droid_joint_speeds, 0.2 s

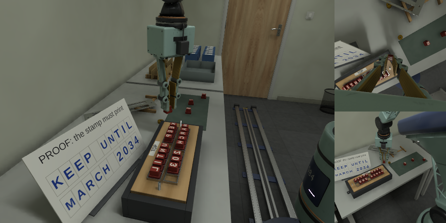R joints 0 24 122 -3 33 39, 639 -11 134, 1 -3 -100, -61 -79 2, 18. Torso joints 37. Base. Camera 512 624 413, 18 -88 -43, -98 -21 3

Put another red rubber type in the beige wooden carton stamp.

[-0.47, -0.11, 0.09, 0.02, 0.01, 1.39, 0.95, 0.000, 0.000, 0.000, 0.00]
